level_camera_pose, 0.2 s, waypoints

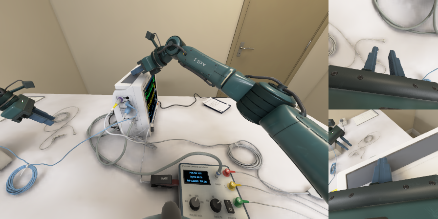R -131 146 504, -82 48 31, 35 0 94, 0. L -490 312 374, 38 88 30, 59 2 -81, 26. Base. Camera 422, 0 56 83, 100 0 0
R467536376418548531535500594000 L377578344538588530559502419026 B500500500

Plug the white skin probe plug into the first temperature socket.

R467540377419551530535501594000 L372586345540588527553502415026
